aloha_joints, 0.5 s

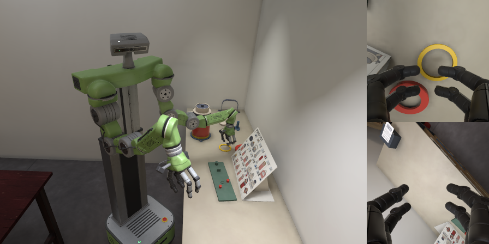R joints 3 22 81 33 121 146 -58, 640 -223 427, 41 -2 -91, -91 7 -41, 64, tips 19 -40 146, 18 40 146, -18 40 146, -18 -40 146. L joints 60 11 42 45 139 120 55, 330 631 64, 1 1 -100, -92 40 0, 26, tips 19 22 131, 18 -19 130, -18 -20 130, -18 19 130. Torso joints 721. Base. Camera 1053 -722 1086, -57 66 -49, 75 67 2
[1.050, 0.194, 0.728, 0.791, 2.426, 2.098, 0.965, 0.20, 0.019, 0.022, 0.131, 0.018, -0.019, 0.130, -0.018, -0.020, 0.130, -0.018, 0.019, 0.130, 0.050, 0.378, 1.414, 0.583, 2.119, 2.556, -1.005, 0.51, 0.019, -0.040, 0.146, 0.018, 0.040, 0.146, -0.018, 0.040, 0.146, -0.018, -0.040, 0.146, 0.721, 0.000, 0.000, 0.000]

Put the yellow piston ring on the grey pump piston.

[1.019, 0.264, 0.606, 0.751, 2.496, 1.979, 1.054, 0.19, 0.019, 0.020, 0.130, 0.018, -0.020, 0.131, -0.018, -0.019, 0.131, -0.018, 0.020, 0.131, 0.051, 0.377, 1.417, 0.582, 2.118, 2.558, -1.006, 0.51, 0.019, -0.040, 0.146, 0.018, 0.040, 0.146, -0.018, 0.040, 0.146, -0.018, -0.041, 0.146, 0.721, 0.000, 0.000, 0.000]
